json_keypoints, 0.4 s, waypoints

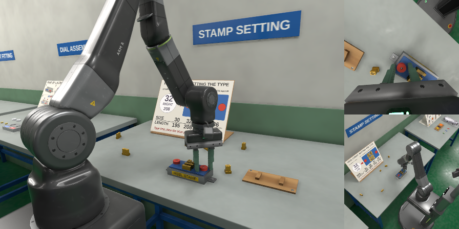R 430 -150 44, 0 0 -100, -66 75 0, 34. Base. Camera -179 -455 392, 80 55 -24, 55 -83 -5
{"arm": {"points": [431.1, -149.8, 163.5, 448.2, -169.9, 43.4, 412.8, -129.3, 43.7]}, "base": [0.0, 0.0, 0.000]}

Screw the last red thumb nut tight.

{"arm": {"points": [422.1, -146.8, 221.6, 452.4, -180.8, 101.8, 393.2, -113.1, 101.4]}, "base": [-0.1, 0.0, 0.000]}
